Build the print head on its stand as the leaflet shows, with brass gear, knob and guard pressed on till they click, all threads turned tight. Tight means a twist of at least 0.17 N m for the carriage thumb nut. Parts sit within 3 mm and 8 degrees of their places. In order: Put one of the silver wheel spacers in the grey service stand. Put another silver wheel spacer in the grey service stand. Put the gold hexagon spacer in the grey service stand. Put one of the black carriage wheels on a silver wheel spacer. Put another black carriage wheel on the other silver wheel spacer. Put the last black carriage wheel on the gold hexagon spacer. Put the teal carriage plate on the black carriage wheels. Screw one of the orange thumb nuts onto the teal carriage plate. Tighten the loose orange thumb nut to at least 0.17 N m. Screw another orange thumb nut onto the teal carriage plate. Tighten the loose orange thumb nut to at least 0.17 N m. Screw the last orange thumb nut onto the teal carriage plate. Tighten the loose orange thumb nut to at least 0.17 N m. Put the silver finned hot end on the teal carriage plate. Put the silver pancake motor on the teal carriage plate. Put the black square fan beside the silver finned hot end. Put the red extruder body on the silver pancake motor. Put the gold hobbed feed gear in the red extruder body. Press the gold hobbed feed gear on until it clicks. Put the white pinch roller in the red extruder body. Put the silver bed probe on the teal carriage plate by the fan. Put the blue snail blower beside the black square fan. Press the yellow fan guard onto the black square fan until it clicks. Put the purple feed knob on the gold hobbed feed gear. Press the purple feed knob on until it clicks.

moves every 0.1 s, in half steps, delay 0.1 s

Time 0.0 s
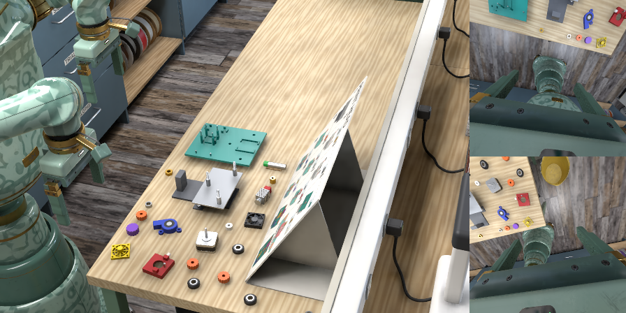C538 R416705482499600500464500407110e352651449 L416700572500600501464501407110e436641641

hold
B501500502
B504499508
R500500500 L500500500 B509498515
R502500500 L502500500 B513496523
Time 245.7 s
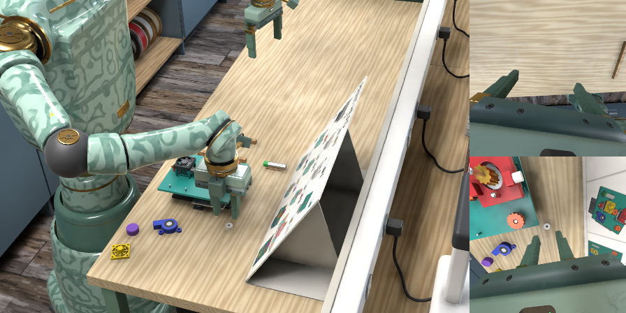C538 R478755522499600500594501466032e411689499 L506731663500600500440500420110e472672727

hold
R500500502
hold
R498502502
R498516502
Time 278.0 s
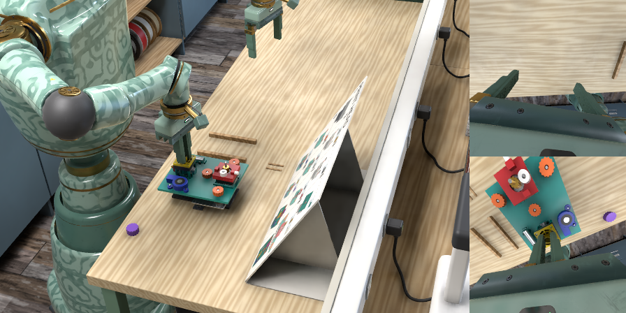C538 R455742557500600500443500418011e415667500 L506731663500600500440500420110e472671727

hold
hold
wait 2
R496472498
R489450489500500502505
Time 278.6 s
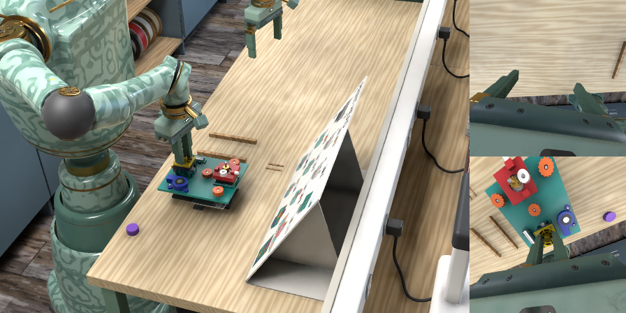C538 R454742557500600500443499418019e415667500 L506731663500600500440500420110e472671727

R468468466500498500500
R446504443500494500509
R436530430500492500500
R434544428500492502507
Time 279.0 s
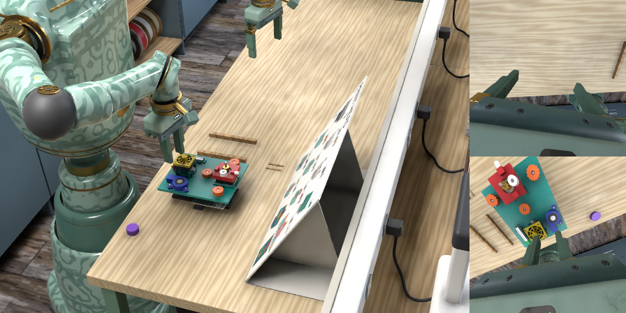C538 R447737548500600500445500416030e400666492 L506731663500600500440500420110e472671727

R434548430500492502500
R434548430500492500505
R436546432500492500500
R441546437498494500500
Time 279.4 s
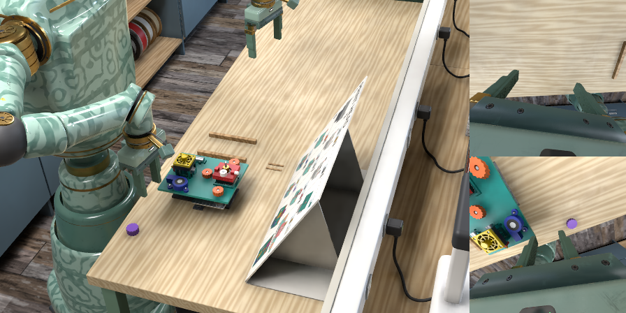C538 R434746535499600501450500414042e384672487 L506731663500600500440500420110e472671727

R459544455
R475540475
R489526489500498502500
R497508496500498500503
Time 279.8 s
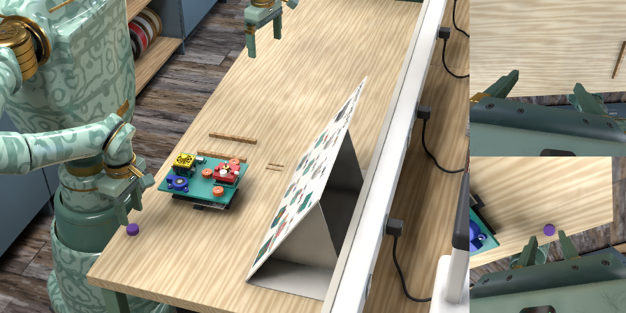C538 R425756525499600500452500412042e370676486 L506731663500600500440500420110e472671727

hold
hold
hold
hold
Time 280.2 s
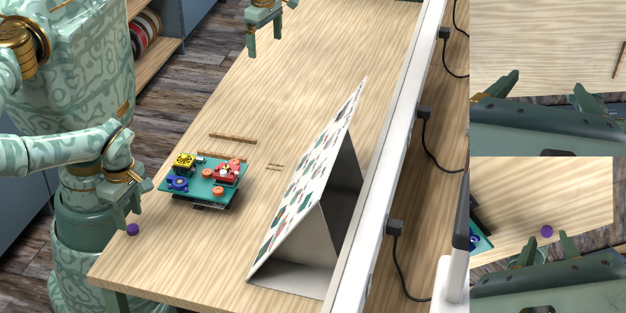C538 R425757524499600500453500412045e369676486 L506731663500600500440500420110e472671727

R500500500
hold
R502500502
hold
R500500500
hold
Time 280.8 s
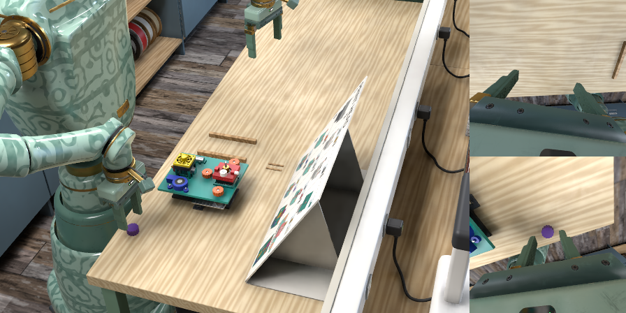C538 R425757525499600500453500412045e370676486 L506731663500600500440500420110e472671727

hold
R500518500
R500538500
R498540502
R498530500
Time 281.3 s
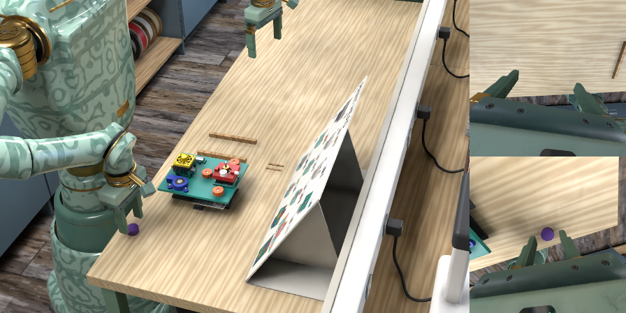C538 R425761524499600500453500412045e371677486 L506731663500600500440500420110e472671727

R498516500
hold
hold
R500498500500500500474
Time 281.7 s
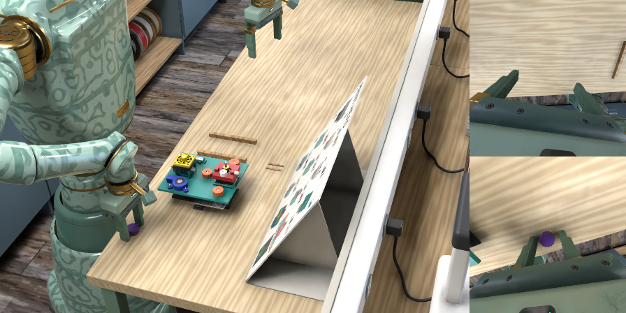C538 R425765524499600500453500412045e372678486 L506731663500600500440500420110e472671727

hold
hold
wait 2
R500500502500500500492
hold
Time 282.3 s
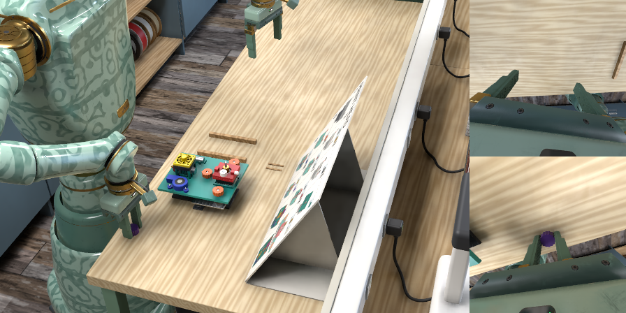C538 R425765524499600500453500412027e372678486 L506731663500600500440500420110e472671727

hold
hold
R500476500
R504450502
R519434508500502500500
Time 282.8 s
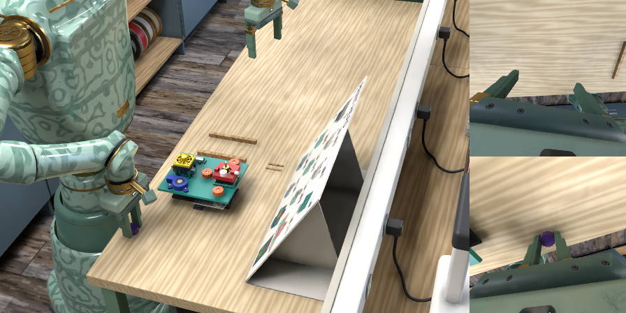C538 R425763525499600500453500412027e372678486 L506731663500600500440500420110e472672727

R540432519
R565442530e574474505
R582456536
R590464539
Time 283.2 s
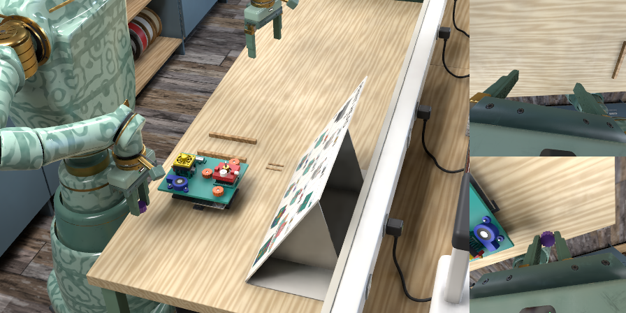C538 R433750528499600500452500412027e379673486 L506731663500600500440500420110e472671727

R592466541500502500500
R590466541
R590464541
R590464539
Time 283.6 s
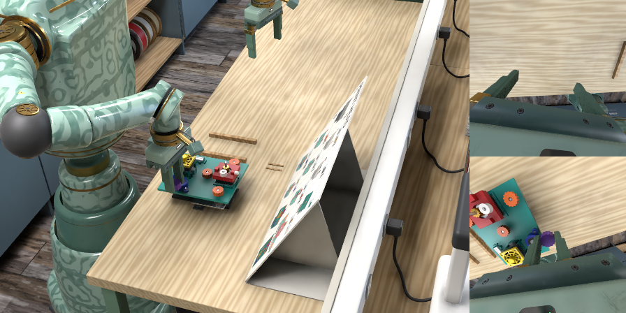C538 R453742537498600500451499413027e400669492 L506731663500600500440500420110e472671727

R590466539500502498500
R582470538
R571476533
R546498522
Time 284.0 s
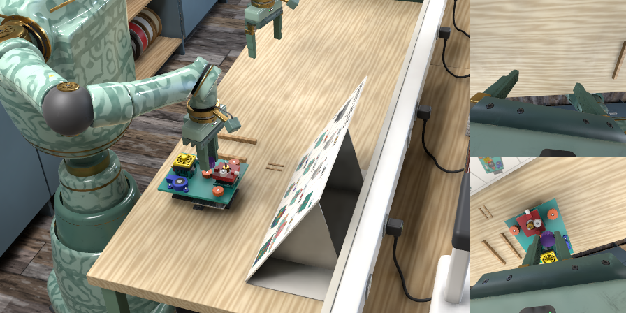C538 R474735546499600499451499413027e420664504 L506731663500600500440500420110e472671727

R523516511
R508516503
R502506500
hold
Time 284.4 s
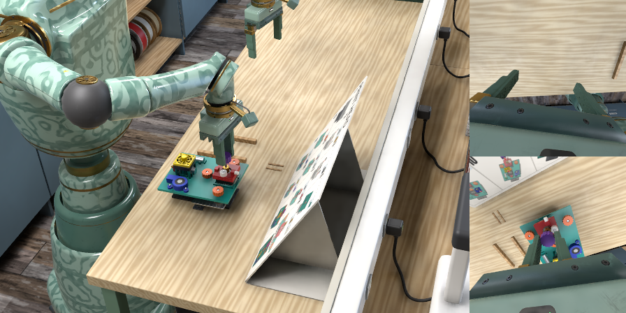C538 R479737548499600500451499413027e423666506 L506731663500600500440500420110e472672727

hold
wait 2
R498498498
R496498498
hold
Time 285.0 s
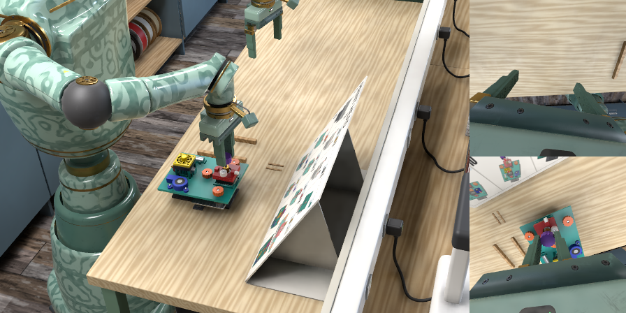C538 R479737548499600500451499413027e422666506 L506731663500600500440500420110e472672727

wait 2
R500500502
R500502502
R500504502
R500506500
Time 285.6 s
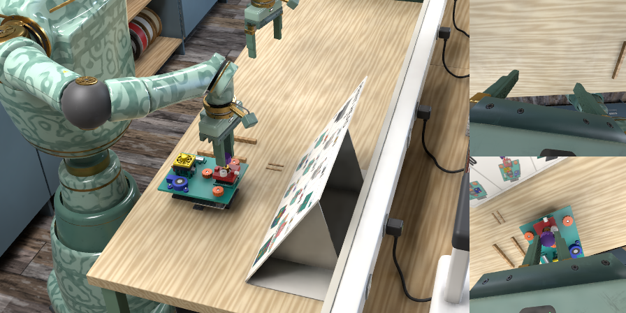C538 R479737548499600499451499413027e423666506 L506731663500600500440500420110e472672727

R498508500
R498508500
R498498500
R500494500
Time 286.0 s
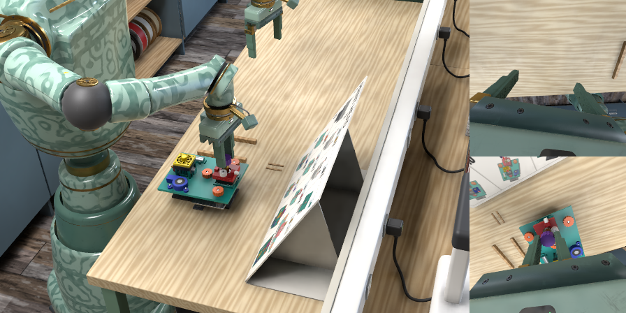C538 R478739548499600500451499413027e423667506 L506731663500600500440500420110e472672727

hold
hold
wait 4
R500500502
R500502502
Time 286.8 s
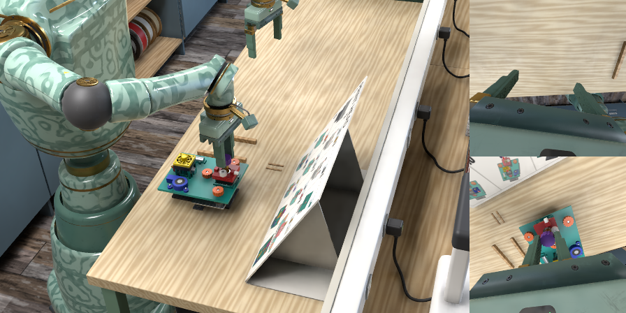C538 R479738548499600499451499413027e423667506 L506731663500600500440500420110e472671727

hold
R500504500
R500508500
R500512500
R500514500
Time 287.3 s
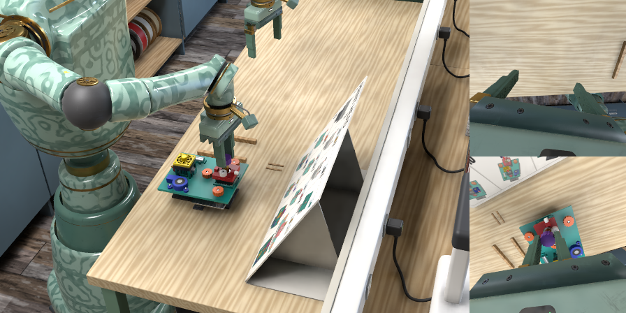C538 R479738548499600499451499413027e423667506 L506731663500600500440500420110e472671727

R500500500
hold
hold
hold
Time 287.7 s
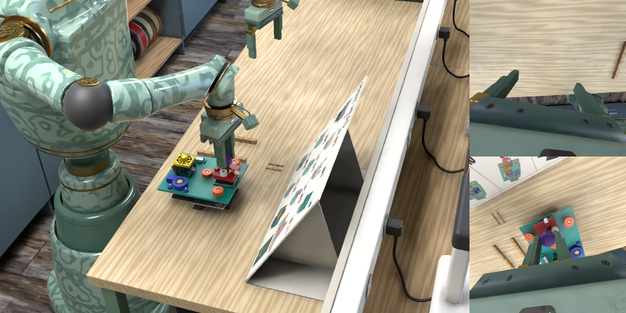C538 R479738548499600500451499413027e423667506 L506731663500600500440500420110e472672727

hold
hold
hold
R498496502
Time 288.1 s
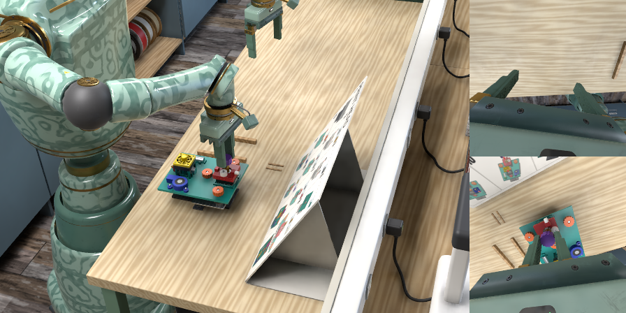C538 R479738548499600500451499413027e423667506 L506731663500600500440500420110e472672727

hold
hold
R498500498
hold
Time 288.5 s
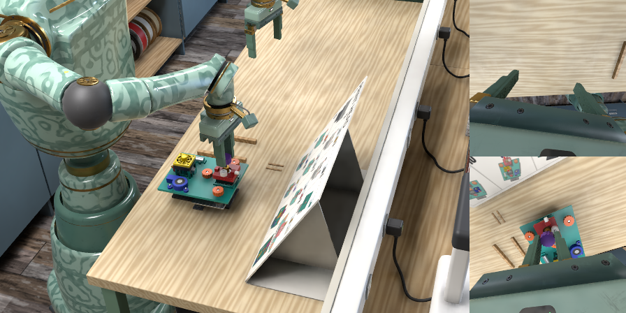C538 R479738548499600499451499413027e423667506 L506731663500600500440500420110e472672727

R498504500
R500506502
R498510500
R498498500
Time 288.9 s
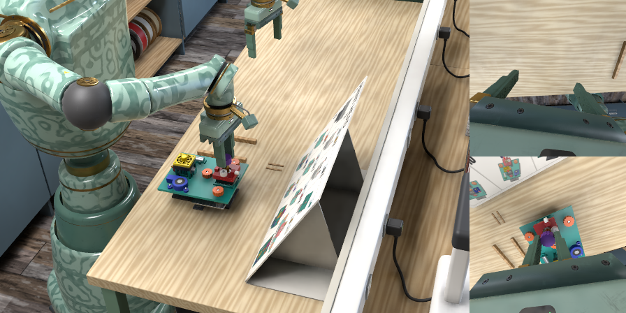C538 R479738548499600499451499413027e423667506 L506731663500600500440500420110e472671727

hold
hold
hold
hold
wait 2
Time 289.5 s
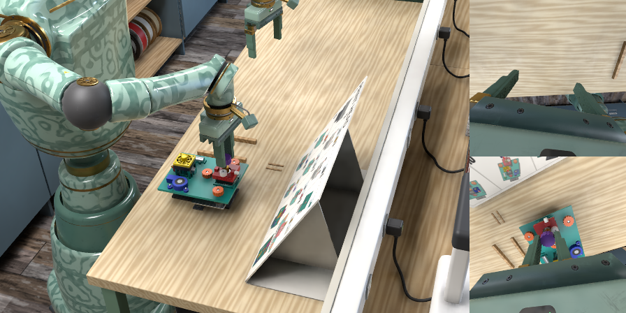C538 R479738548499600499451499413027e423667506 L506731663500600500440500420110e472672727

R500500500
hold
R500502500
R500502500
R500504500
R500504500
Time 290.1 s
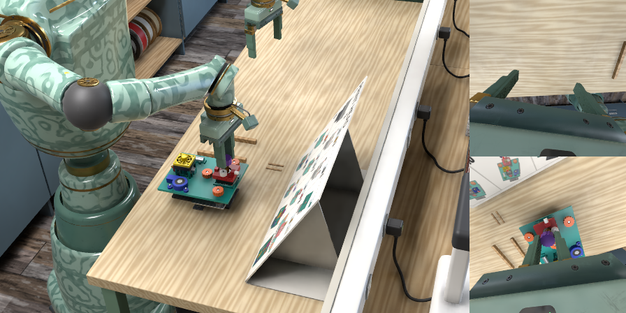C538 R479739548499600500451499413027e423667506 L506731663500600500440500420110e472671727

R498508500
R498508500
hold
hold
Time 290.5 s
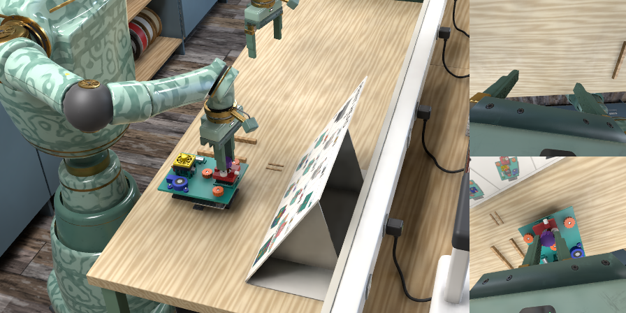C538 R479740548499600499451499413027e423668506 L506731663500600500440500420110e472672727

R500500500500502500510
R500500500500502500507
R498500502500500500500
R498500502
R498496500
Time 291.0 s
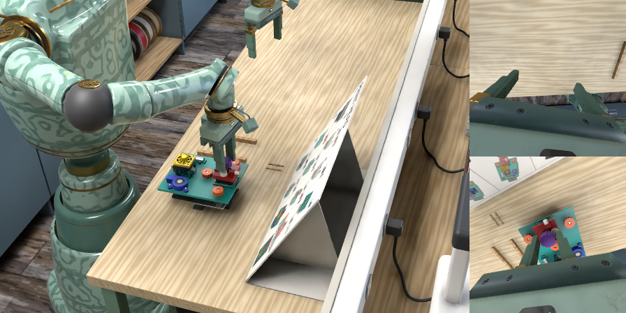C538 R479740548499600499450499413034e423668506 L506731663500600500440500420110e472672727

R500480500
R500468500
R498476500
hold
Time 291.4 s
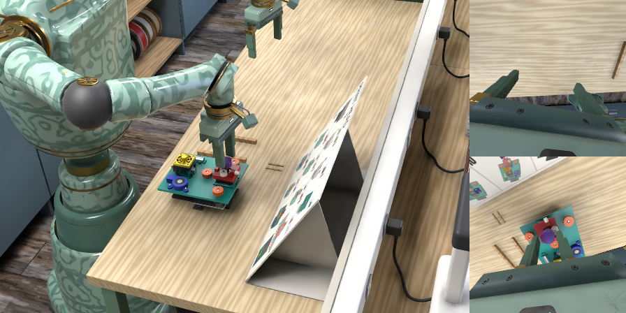C538 R479736548499600500450499413034e423666506 L506731663500600500440500420110e472671727

hold
R500500500500500500475
hold
hold
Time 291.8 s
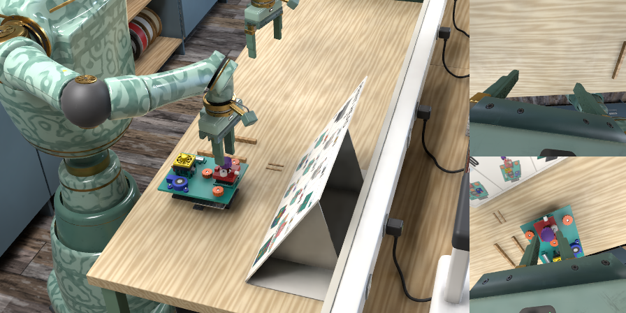C538 R479736548499600500450499413025e423665506 L506731663500600500440500420110e472672727

hold
hold
R500504502
R500510502
hold
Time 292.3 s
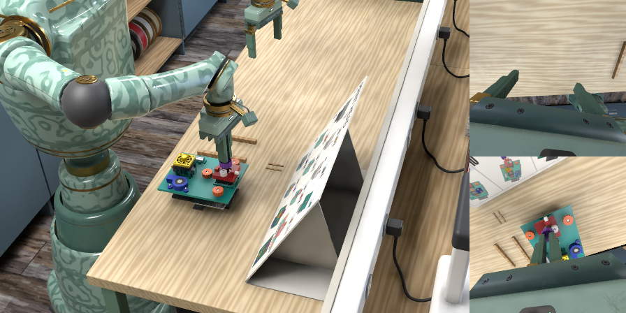C538 R479737548499600499450499413007e423666506 L506731663500600500440500420110e472672727

hold
R498502500
R498508500
R498514500
R498520498
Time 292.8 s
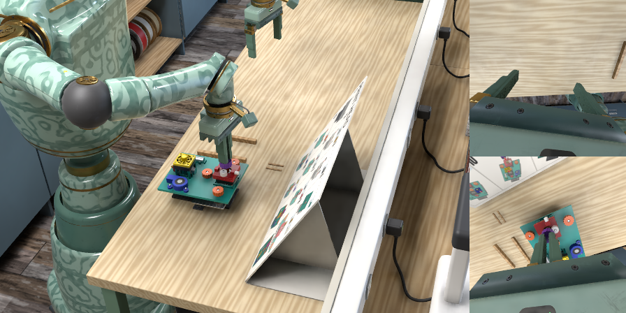C538 R479737548500600499450499413007e423666506 L506731663500600500440500420110e472671727

R498526498
R498528498
R498530498
R498532498
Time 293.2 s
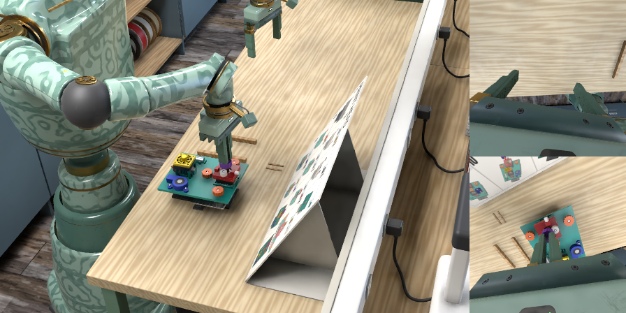C538 R479737548500600499450499413007e423667506 L505731664500600500440500420110e472671727

R498528498
R498514498
R498500498
R498496498
R498496500
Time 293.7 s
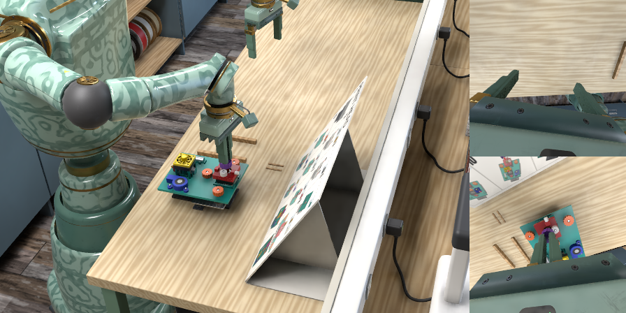C538 R479737548499600500450499413007e423666506 L506731663500600500440500420110e472672727

hold
hold
hold
hold
R484480484500494500511
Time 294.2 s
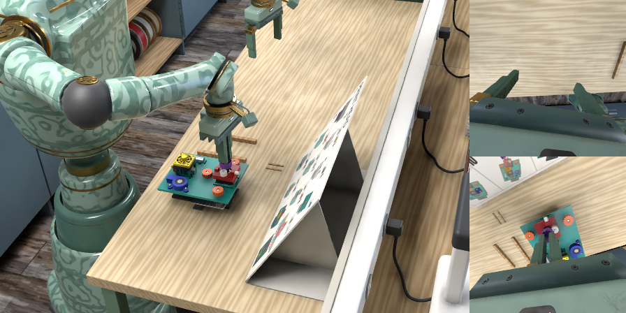C538 R479737548499600500450499413007e423666506 L506731663500600500440500420110e472671727

R468458468500488500533
R450446450500478500500
R439446438500470500519
R435446436500468500500
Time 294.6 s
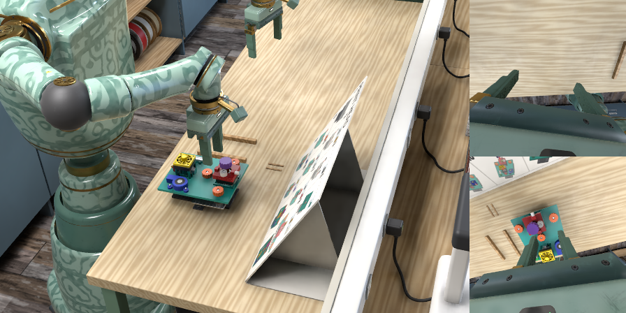C538 R469727538500600500464500407059e411662497 L506731663500600500440500420110e472671727

R439450438500472502511
R450458450500478502500
R462468463500486502500
R478482479500492502500
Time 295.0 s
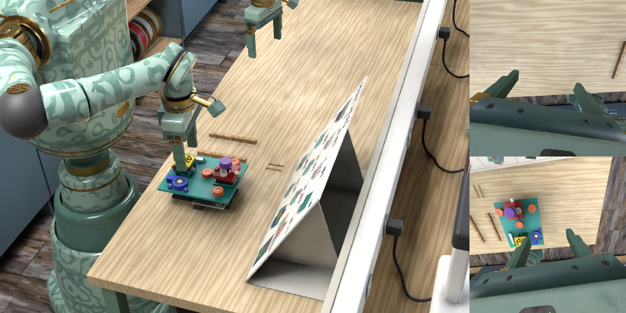C538 R459718528500600500479500402070e397659491 L506731663500600500440500420110e472672727

hold
hold
hold
hold
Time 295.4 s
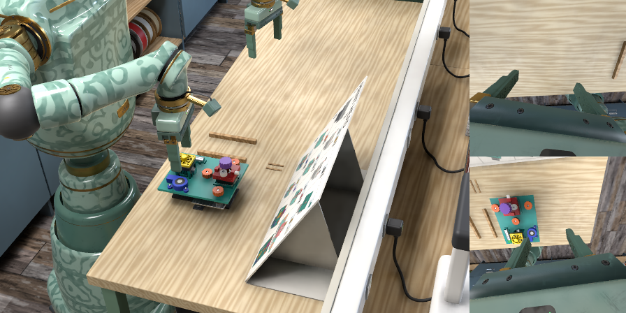C538 R458717527499600500481500402070e396659491 L506731663500600500440500420110e472672727

hold
hold
hold
hold
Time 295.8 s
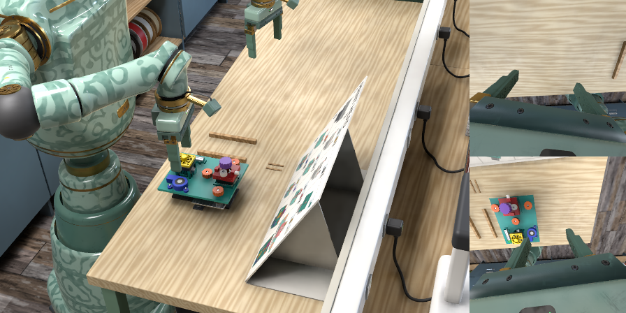C538 R458717527499600500481500402070e396659491 L506731663500600500440500420110e472671727

hold
hold
hold
hold
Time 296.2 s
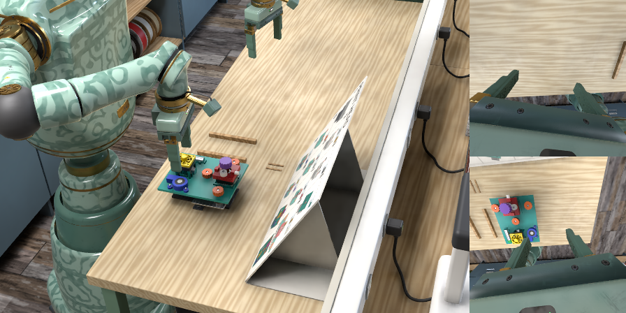C538 R458717527499600500481500402070e396659491 L506731663500600500440500420110e472671727

done
